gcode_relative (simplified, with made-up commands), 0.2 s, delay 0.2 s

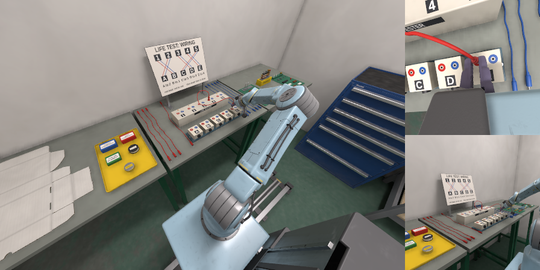R 504 -504 938, 71 -1 -70, -1 -100 1, 11. Base. Camera 3 138 1497, 54 -40 -74, -60 -80 0

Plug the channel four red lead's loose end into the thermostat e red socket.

G91 G1 X0.2 Y0.1 Z-6.2 A0.0 B0.0 C0.0 S0.0
